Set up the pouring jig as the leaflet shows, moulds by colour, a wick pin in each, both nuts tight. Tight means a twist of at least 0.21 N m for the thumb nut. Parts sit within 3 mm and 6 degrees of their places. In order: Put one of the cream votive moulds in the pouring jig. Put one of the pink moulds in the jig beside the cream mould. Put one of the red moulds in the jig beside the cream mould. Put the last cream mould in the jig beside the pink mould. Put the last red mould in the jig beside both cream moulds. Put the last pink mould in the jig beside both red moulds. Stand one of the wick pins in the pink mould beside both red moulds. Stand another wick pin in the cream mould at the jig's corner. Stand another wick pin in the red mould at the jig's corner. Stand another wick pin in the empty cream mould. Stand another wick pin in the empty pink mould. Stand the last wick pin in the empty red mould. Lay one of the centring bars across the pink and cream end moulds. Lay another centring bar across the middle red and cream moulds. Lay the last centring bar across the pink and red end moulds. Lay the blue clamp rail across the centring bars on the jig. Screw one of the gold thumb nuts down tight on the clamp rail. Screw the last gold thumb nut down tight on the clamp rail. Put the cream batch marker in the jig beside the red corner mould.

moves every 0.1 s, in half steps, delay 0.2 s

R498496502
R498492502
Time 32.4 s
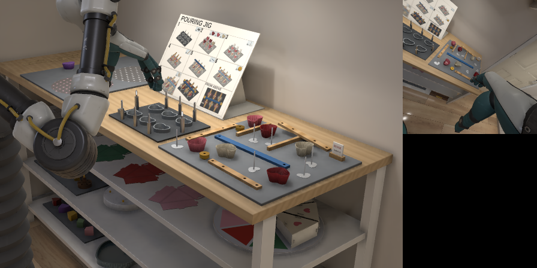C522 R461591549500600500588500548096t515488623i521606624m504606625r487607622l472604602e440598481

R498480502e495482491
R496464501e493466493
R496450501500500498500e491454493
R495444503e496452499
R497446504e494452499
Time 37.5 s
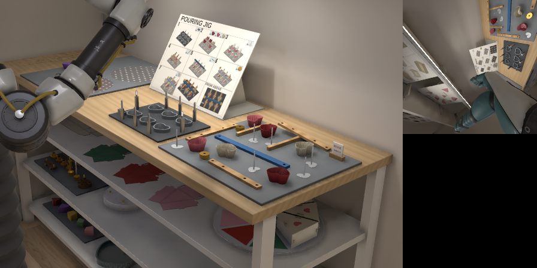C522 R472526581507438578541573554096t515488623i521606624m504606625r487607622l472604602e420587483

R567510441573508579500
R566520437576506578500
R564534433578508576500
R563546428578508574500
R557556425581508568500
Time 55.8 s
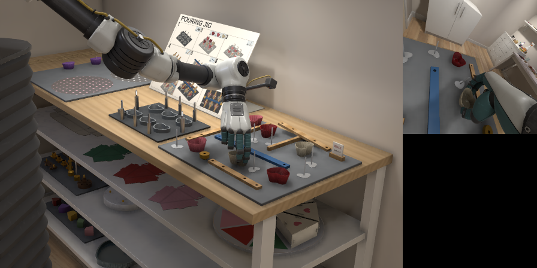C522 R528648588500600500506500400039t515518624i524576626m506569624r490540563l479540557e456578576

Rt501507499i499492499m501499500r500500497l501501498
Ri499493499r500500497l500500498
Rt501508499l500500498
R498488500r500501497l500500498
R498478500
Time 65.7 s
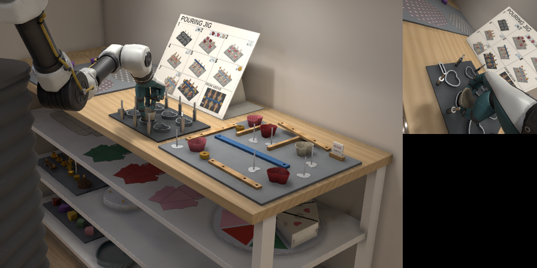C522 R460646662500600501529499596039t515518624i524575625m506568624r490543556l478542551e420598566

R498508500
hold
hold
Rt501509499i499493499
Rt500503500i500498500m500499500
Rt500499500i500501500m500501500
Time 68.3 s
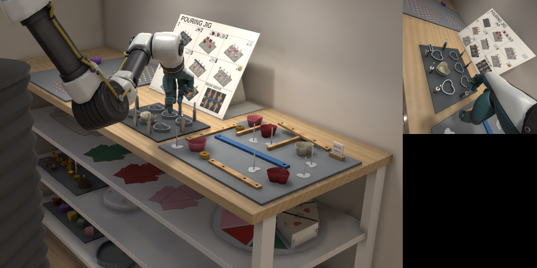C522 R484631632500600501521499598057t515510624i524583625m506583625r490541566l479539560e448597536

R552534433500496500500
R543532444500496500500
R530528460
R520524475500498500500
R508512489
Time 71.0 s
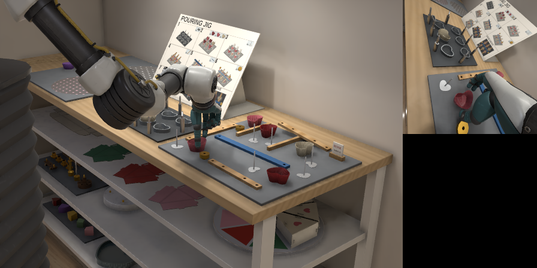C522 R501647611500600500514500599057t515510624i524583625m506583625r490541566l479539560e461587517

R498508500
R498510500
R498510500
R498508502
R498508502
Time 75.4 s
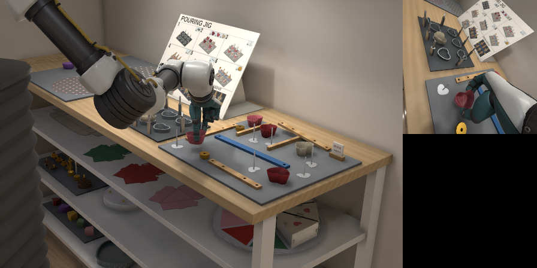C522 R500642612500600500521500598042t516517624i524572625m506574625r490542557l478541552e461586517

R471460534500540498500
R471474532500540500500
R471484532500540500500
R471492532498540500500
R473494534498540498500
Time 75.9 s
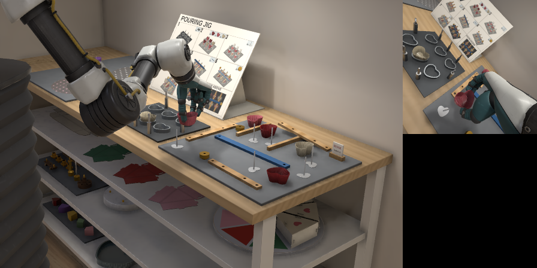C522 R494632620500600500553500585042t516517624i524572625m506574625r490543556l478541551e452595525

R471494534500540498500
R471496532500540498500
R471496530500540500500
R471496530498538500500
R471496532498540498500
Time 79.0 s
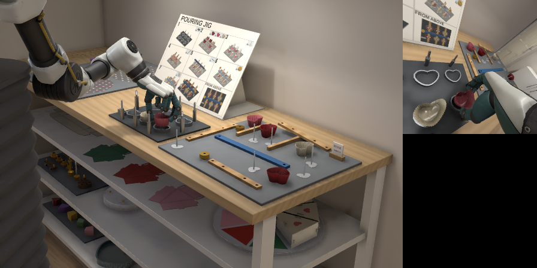C522 R473645645502600499600498491042t516517624i524572625m506574625r490543556l478541551e415595573

R498510498
hold
Rt500512498m500492497
hold
hold
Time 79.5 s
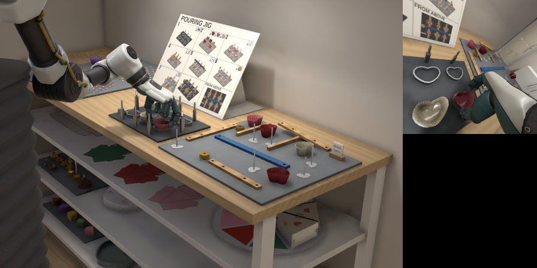C522 R473648645502600499600498491042t516517624i524572625m506574625r490543556l478541551e415595573

Rt500507499i500498499m500496499
Rt500501500i500501500m500500501
Rt500498500i500503500m500503500
Rt500496500i500505500m500505500
Rt500492500i500511500m500509500r500499502l500499502
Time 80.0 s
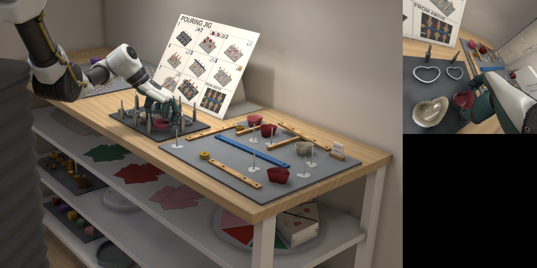C522 R473649645502600499600498491044t516515624i524573625m506575625r490543556l478541551e415595573

Rt500495500i500509500r500499504l500499504
Rt500498500l500499503
Rm500503500r500499506l501498503
R500488500l501498503
R500474500r500499505l501499503
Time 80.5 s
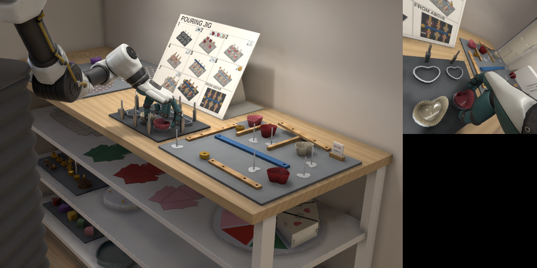C522 R473649645502600499600498490059t515509624i524584625m506583625r490541560l478540555e415595573

R500454498m501502500r500500502
R501440494m501502500r500500502l500500502
R513432480500504500500m501500500
R534432458500510500500m500499500l500500501
R555446439500514500500
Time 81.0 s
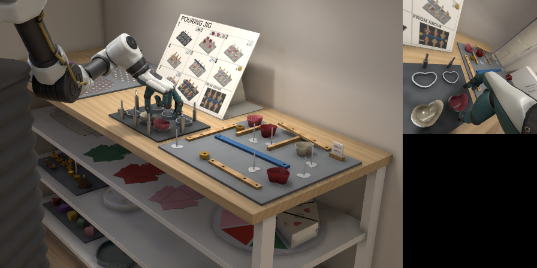C522 R474641644502600500600498491060t515510624i524584625m507585625r490540565l479539558e415595573

R569468425500516500500
R575488418500518500500
R575496416500518500500
R575496416500518500500
R575496416500520500500
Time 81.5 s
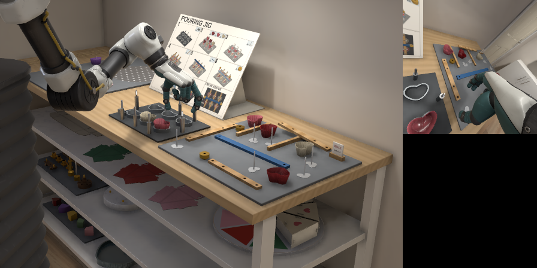C522 R490631627502600500597498477059t515510624i524584625m507584625r490540566l478539559e426598564

R575498416500520500500
R577498414500520500500
R575500416500518500500
R575500416500518500500
R575500416500518500500
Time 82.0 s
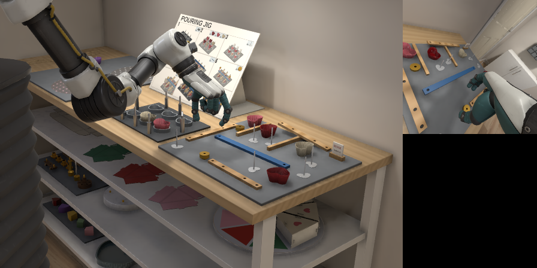C522 R510631605501600500592499461059t515510624i524584625m507584625r490540566l478539559e444597548

R577500416500520500500
R575502418500518500500
R575504418500518500500
R575506416500518500500
R572510420500518500500
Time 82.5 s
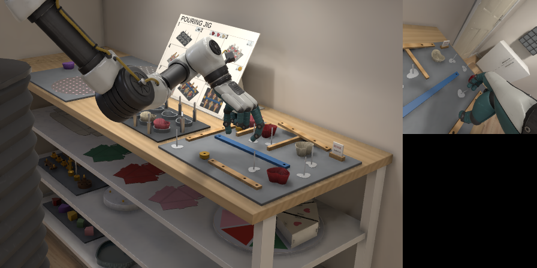C522 R530633584501600500585500447059t515510624i524584625m507584625r490540566l478539559e460589532

R565518427500516500500
R553530441500514500500
R539534455498510500500
R524532471498508500500
R512522486
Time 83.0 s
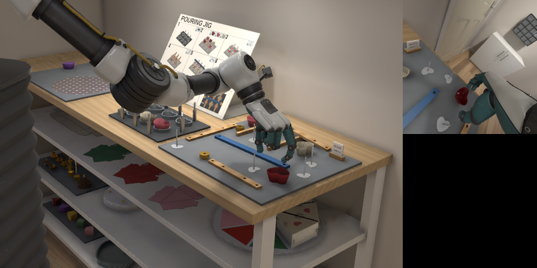C522 R547638566500600501576501435059t515510624i524584625m507584625r490540566l478539559e468581525

hold
R498498498
hold
hold
hold
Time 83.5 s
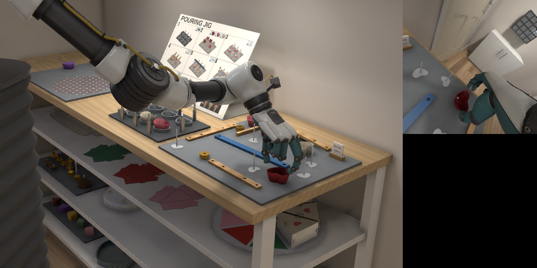C522 R550643563500600500574500433059t515510624i524584625m507584625r490540566l478539559e468581529

R496508501t500498500i500502500m500502500
R495520503
R495524503
R496518501
R496508499
hold
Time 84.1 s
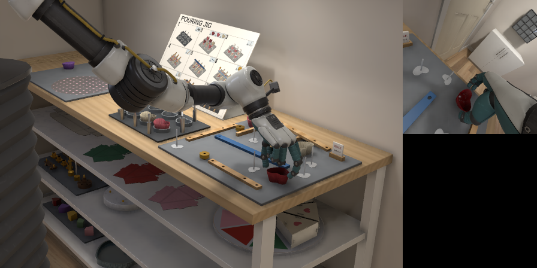C522 R550646563500600500574500433063t515508624i524585625m507586625r490540566l478539559e467583531

hold
Rt500506500i500494500m500495500
hold
Rm500495500
Rt500504500i500495500m500495500
Rt500504500i500495500m500495500
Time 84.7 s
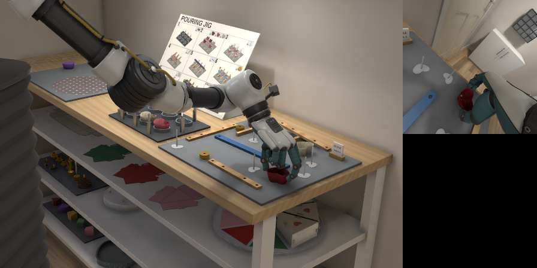C522 R550648563500600500574500433058t515510624i524583625m507584625r490540566l478539559e466583532

Rt500499500i500500501m500495500
Rt499500500i500500501m500499500
Rt500505500i500498500m500499500r500500499
Rt500512499i499495499m500497499r500500497l501501498
Rt501514499i499494499m500495499
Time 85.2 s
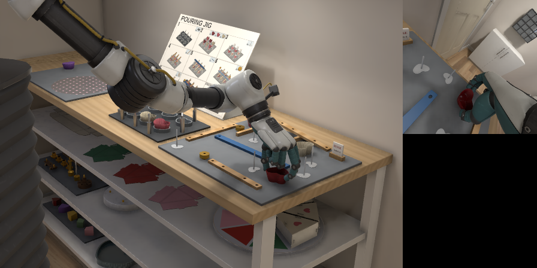C522 R550648563500600500574500433052t515512624i524579626m507577626r490540566l478539559e466583532

Rm500494498r500500497l501501497
Rt501513498i500492499m500493498r500500497
Rl500500498
Rr500500497l500500498
Ri499493499l500500498
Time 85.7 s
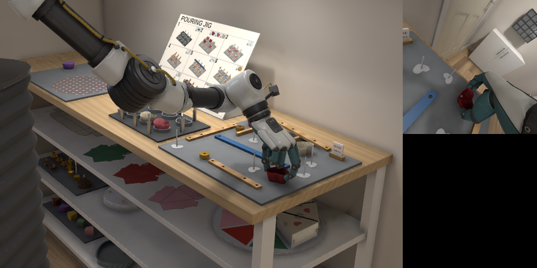C522 R550648563500600500574500433048t515515625i524578625m507577625r490541562l479540556e466583532

hold
R498490500r500501497l500501498
R498478500
R491464507500496498500
R479452519500486500500r500501498l500501498
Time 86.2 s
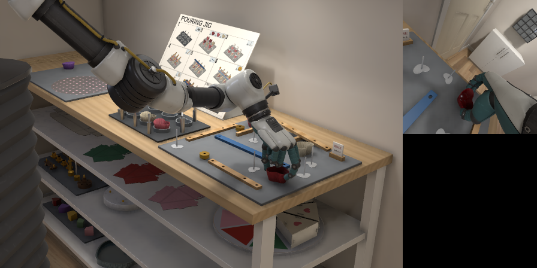C522 R550647563500600500574500433048t515515624i524577625m507577625r490541558l479540553e466583532

R467440536500476500500
R455428548500466500500
R445432557502462500500
R445452561502460502500
R445470561500458502500
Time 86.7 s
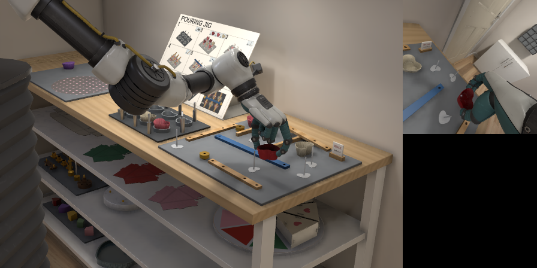C522 R543634571501600500586499448048t515515624i524577625m507577625r490542556l478542551e468580522

R447482561500458502500
R447490561500460500500
R444492563502460500500
R445492561502460500500
R447492559500460500500
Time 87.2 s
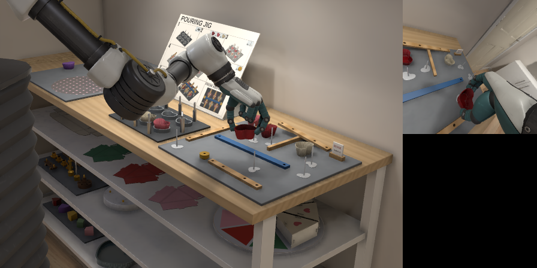C522 R529628587500600500598500482048t515515624i524577625m507577625r490542556l478542551e466582518

R447494561500460500500
R447494561502460500500
R445492561502460502500t502513498r499501500
R445492559500460500500
R447492561500460500500
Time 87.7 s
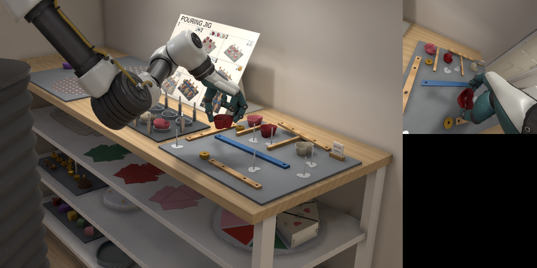C522 R515627602500600501598500518048t515515624i524577625m507577625r490542556l478542551e459589523

R447496561500460500500
R447494561502460500500
R445494559502460500500
R447494559502460502500
R447494559500460502500
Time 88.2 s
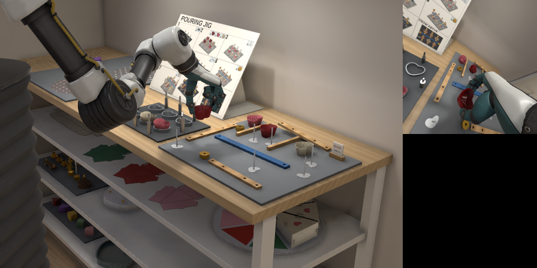C522 R502626618500600500586500551048t516515624i524577625m507577625r490543556l478542551e451596531

R447494561500460500500
R445494559500460500500
R445496559500460500500
R447498559500460500500
R445504561502458500500
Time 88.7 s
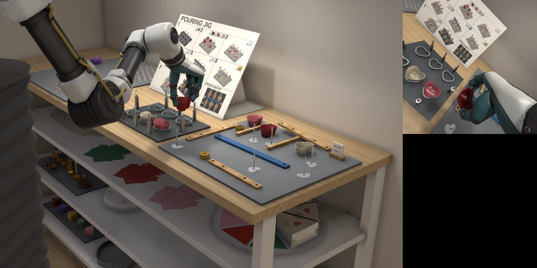C522 R488626633499600500562501578048t516515624i524577625m507577625r490543556l478542551e443599542

R445508559502460500500
R445512557500460500500
R445514559500460502500
R445516559500460502500
R447516559502460500500
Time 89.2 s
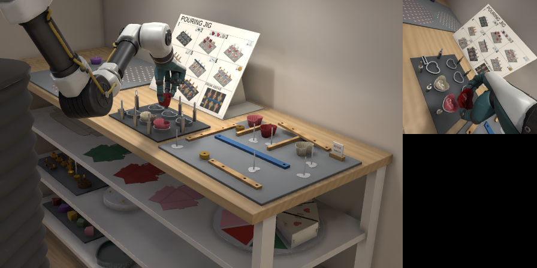C522 R475628648499600499530501595048t516515624i524577625m507577625r490543556l478542551e435599555

R447516557502460500500
R445516559500460500500
R445516557500460500500
R445518559500460500500
R448522553502464500500
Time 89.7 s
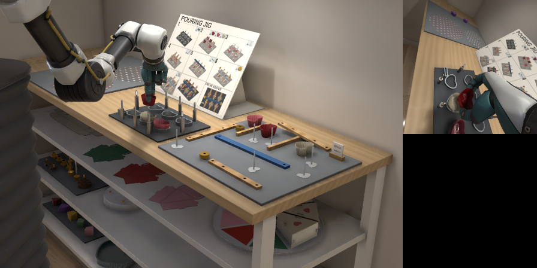C522 R461634664499600498494502600048t516515624i524577625m507577625r490543556l478542551e429594569

R455528548502468500500
R467532534500474500500
R476528523500484500500
R486518510502492500500
hold
